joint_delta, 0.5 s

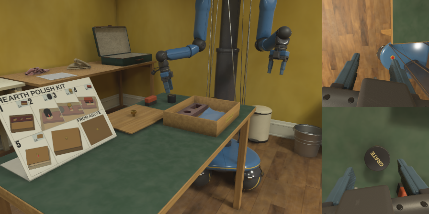R joints 50 -4 90 10 -95 -132, 298 -414 846, 3 24 -97, 99 -13 0, 84. L joints 6 -12 123 8 -104 -43, 385 215 988, 15 -13 -98, -64 -76 0, 60. Torso joints 822. Base. Camera 1916 -271 1245, -94 -12 -31, -12 99 -1

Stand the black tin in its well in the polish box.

R484498493506512515500 B500500500
